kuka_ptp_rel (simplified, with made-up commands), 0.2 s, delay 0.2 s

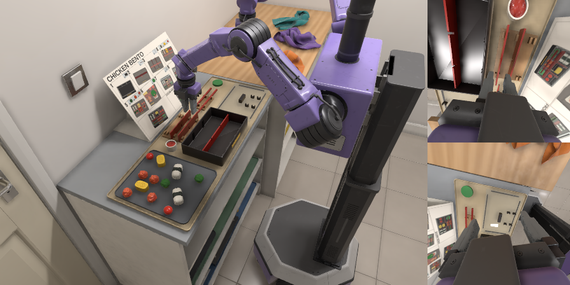R joints 159 39 25 109 110 84 -103, 464 -260 217, 0 0 -100, -93 -37 0, 94. L joints 134 -11 14 78 14 -64 126, 567 85 101, 0 0 -100, 100 -1 0, 24. Torso joints 739. Base. Camera 34 916 850, 34 -64 -69, -90 -43 -4

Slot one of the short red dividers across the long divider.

R: PTP_REL {A1 0.08, A2 0.05, A3 -0.03, A4 0.08, A5 -0.02, A6 0.00, A7 0.02}
L: PTP_REL {A1 -2.31, A2 -0.54, A3 -0.67, A4 -0.32, A5 -0.67, A6 2.45, A7 -0.84}
